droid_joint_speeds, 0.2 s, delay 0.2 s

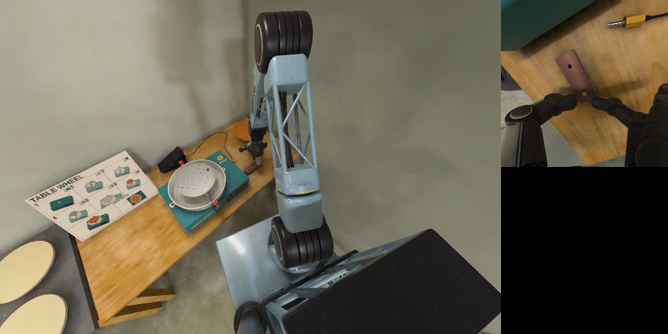R joints 13 40 0 120 0 20 -3, 600 -117 781, 0 0 -100, 98 -17 0, 23, tips 0 -24 158, 30 125 157, 0 21 160, -30 122 159. Torso joints 485. Camera 8 175 1626, 54 -23 -81, -40 -92 0

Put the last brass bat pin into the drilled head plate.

[0.01, 0.00, 0.00, 0.00, 0.00, 0.00, -0.01, 0.85, 0.000, 0.000, 0.000, 0.000, 0.000, 0.000, 0.000, 0.000, 0.000, 0.000, 0.000, 0.000, 0.000]
